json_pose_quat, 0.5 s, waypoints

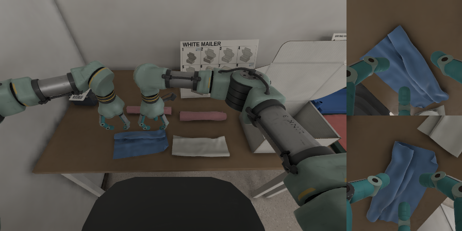R 486 79 109, -1 0 -100, -100 1 1, 45, tips 0 -31 146, 27 15 146, -27 15 146. L 486 230 110, 0 0 -100, 100 0 0, 57, tips 0 48 148, 27 -15 147, -27 -15 146. Base. Head 0 50. Camera 104 2 625, 64 0 -77, 0 -100 0
{"right": {"position": [0.486, 0.079, 0.109], "rotation": [0.004, 0.703, -0.711, -0.001], "gripper": 0.045, "thumb": [0.000, -0.031, 0.146], "index": [0.027, 0.015, 0.146], "middle": [-0.027, 0.015, 0.146]}, "left": {"position": [0.486, 0.230, 0.110], "rotation": [0.001, -0.708, -0.706, 0.001], "gripper": 0.057, "thumb": [0.000, 0.048, 0.148], "index": [0.027, -0.015, 0.147], "middle": [-0.027, -0.015, 0.146]}, "base": [0.000, 0.000, 0.000], "head": [0.001, 0.872]}

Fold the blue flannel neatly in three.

{"right": {"position": [0.486, 0.080, 0.109], "middle": [-0.027, 0.016, 0.146]}, "left": {"position": [0.486, 0.230, 0.109], "gripper": 0.068, "thumb": [0.000, 0.065, 0.149], "index": [0.027, -0.016, 0.146]}}
